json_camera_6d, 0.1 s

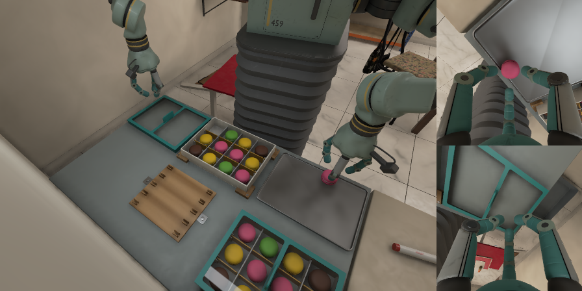R -224 -183 742, 2 66 75, -80 -44 41, 21, tips 0 -19 147, 16 9 146, -16 9 147. L 318 61 589, 2 66 75, -62 60 -51, 48, tips 0 32 146, 27 -16 147, -28 -16 147. Base. Camera 553, -2 -66 -75
{"right": {"position": [-0.224, -0.183, 0.742], "rotation": [-0.601, 0.608, -0.519, -0.799, -0.441, 0.409], "gripper": 0.021, "thumb": [0.000, -0.019, 0.147], "index": [0.016, 0.009, 0.146], "middle": [-0.016, 0.009, 0.147]}, "left": {"position": [0.318, 0.061, 0.589], "rotation": [0.786, 0.455, -0.418, -0.618, 0.597, -0.512], "gripper": 0.048, "thumb": [0.000, 0.032, 0.146], "index": [0.027, -0.016, 0.147], "middle": [-0.028, -0.016, 0.147]}, "base": [0.000, 0.000, 0.000]}

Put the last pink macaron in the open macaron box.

{"right": {"position": [-0.224, -0.183, 0.742], "rotation": [-0.601, 0.608, -0.519, -0.799, -0.441, 0.409], "gripper": 0.022, "thumb": [0.000, -0.019, 0.147], "index": [0.017, 0.009, 0.147], "middle": [-0.017, 0.009, 0.147]}, "left": {"position": [0.315, 0.071, 0.602], "rotation": [0.764, 0.476, -0.436, -0.645, 0.582, -0.495], "gripper": 0.048, "thumb": [0.000, 0.032, 0.146], "index": [0.027, -0.015, 0.147], "middle": [-0.028, -0.016, 0.147]}, "base": [0.000, 0.000, 0.000]}
